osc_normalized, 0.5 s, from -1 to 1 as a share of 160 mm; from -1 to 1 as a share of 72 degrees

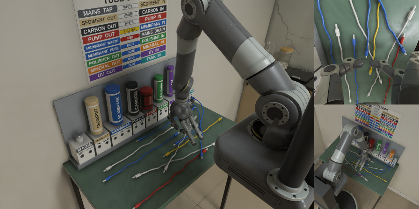R 507 -45 952, 0 0 -100, -100 -5 0, 13, tips 0 -19 158, 30 122 160, 0 17 160, -30 125 157. Base. Camera -139 623 1715, 65 -53 -55, -63 -78 0

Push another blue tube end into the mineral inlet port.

[-0.008, 0.004, -0.158, -0.004, 0.039, -0.014, 0.73, 0.000, -0.020, 0.002, 0.000, 0.006, -0.006, 0.000, 0.026, 0.000, 0.000, 0.000, 0.000, 0.000, 0.000, 0.000]
